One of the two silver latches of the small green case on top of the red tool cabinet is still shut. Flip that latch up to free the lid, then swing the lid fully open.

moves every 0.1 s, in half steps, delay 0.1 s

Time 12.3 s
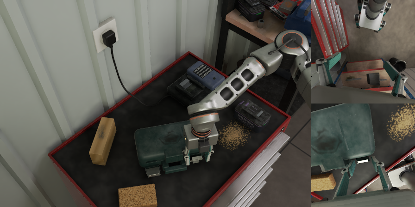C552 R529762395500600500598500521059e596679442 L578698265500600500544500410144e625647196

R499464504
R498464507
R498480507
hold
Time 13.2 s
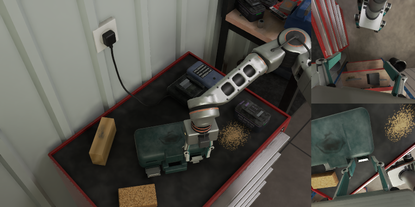C552 R528757396500600500598500520059e597677442 L579698265500600500544500410144e625647196

R500500500500500500460
R500500500500500500480
hold
hold
hold
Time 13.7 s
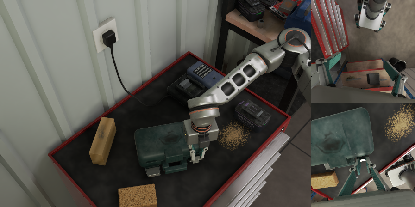C552 R528757396500600500598500520019e597677442 L578698265500600500544500410144e625647196

hold
hold
R500502500
R501508497
R502516493
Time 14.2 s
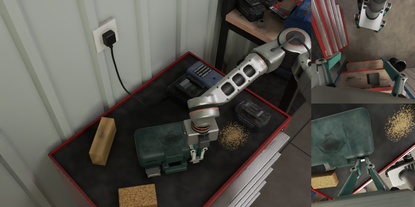C552 R528757396500600500598500520014e597677442 L578698265500600500544500410144e625647196

R505520482
R505520471
R506524467
R505530471
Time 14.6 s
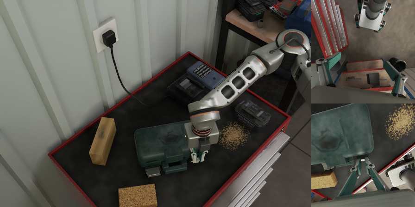C552 R529759393500600500598500520014e596679442 L579698265500600500544500410144e625647196

R504526480
R503518489
R502508493
R499500496
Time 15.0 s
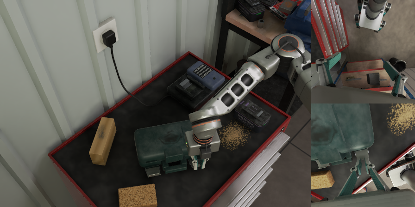C552 R530763389500600500598500520014e594682441 L578698265500600500544500410144e625647196

R495478497
R483458499500500500540
R454452502500500500540
R425462503500500500540
